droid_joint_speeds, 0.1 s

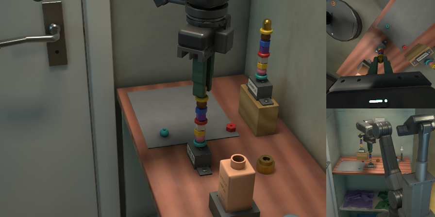R joints -10 38 53 0 89 -106, 648 39 1021, -1 -1 -100, 90 44 -1, 16. Torso joints 359. Camera 121 -592 1468, 49 70 -51, 82 -57 0

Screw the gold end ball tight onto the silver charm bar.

[0.02, -0.02, 0.02, 0.03, -0.02, 2.09, 0.89, 0.000]
